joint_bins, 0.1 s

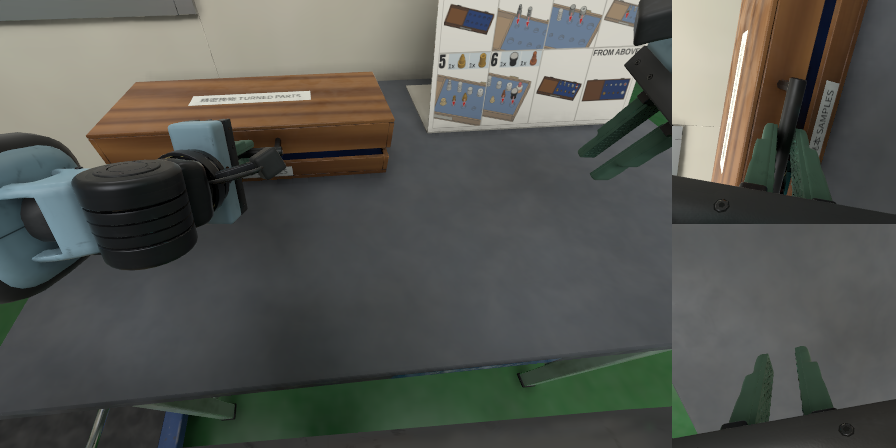R joints 144 70 -83 119 -78 97 -39, 461 -323 142, 18 8 -98, 98 -1 18, 22. L joints 124 41 -92 132 -156 80 3, 567 103 87, 88 -17 -44, -45 -1 -89, 14. Torso joints 262. Base. Head -4 53. Camera 231 -5 354, 60 -4 -80, -7 -100 0

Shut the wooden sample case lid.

128 128 128 128 128 128 128 51 127 128 128 128 127 128 128 25 128 128 128 128 128 128
